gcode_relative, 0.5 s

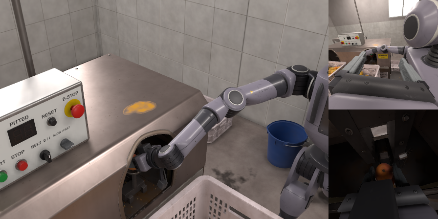R 603 -555 975, -2 -84 -54, -100 3 -1, 50. L 261 108 1331, 15 -99 -7, -96 -13 -26, 94. Camera 1236 144 1790, -63 -55 -55, -66 75 0

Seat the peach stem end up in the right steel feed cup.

T1 G91 G1 X0.4 Y-2.5 Z-5.8 A0.0 B0.0 C0.0 S43.8
